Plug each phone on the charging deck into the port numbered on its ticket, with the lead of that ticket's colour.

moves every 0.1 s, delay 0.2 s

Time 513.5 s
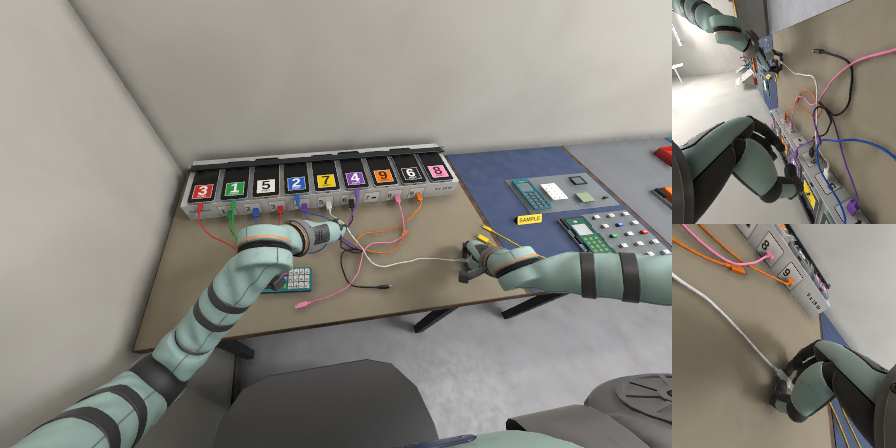C555 R589644320510599499512500599000t515532589i515554590m506537558e629553263 L496610326490566574401499487012t515478590i515444591m505463563e429618254 E491546

R496475501m500500498
R495468501i501495498m500500498
R490462503t500506497i501494498m500500498
R485460506
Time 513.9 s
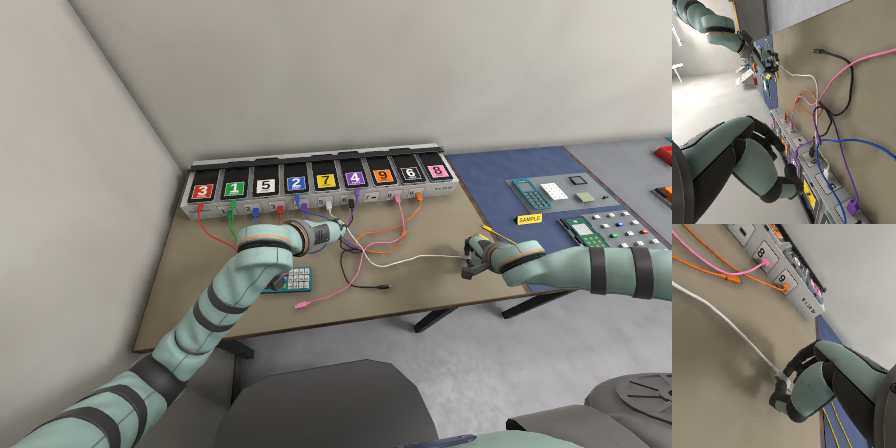C555 R588638320510599499512500599000t515532589i515553590m506537555e629549263 L496610326489566574401499487012t515478590i515444591m505463563e429618254 E491546

R482463508
R482469508
R485478507
R488487505
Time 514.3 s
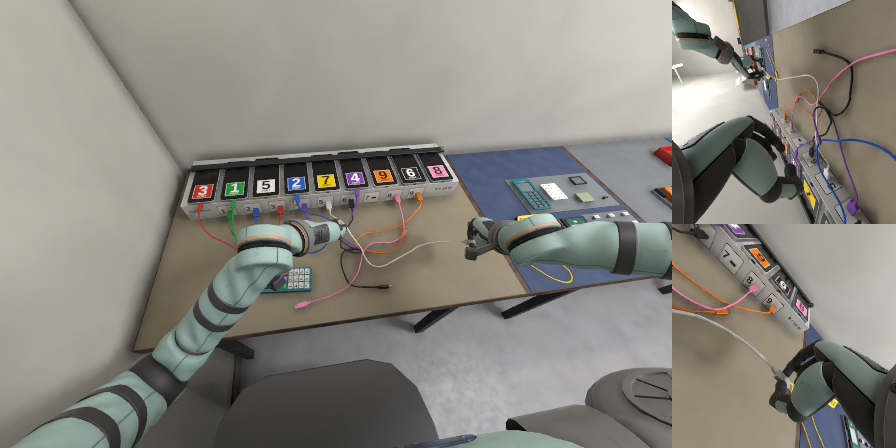C555 R583622323510599499512500599000t515532589i515553591m506537553e629541263 L496610326489566574401499487012t515478590i515444591m505463563e429618254 E491546

R493493502
hold
hold
hold
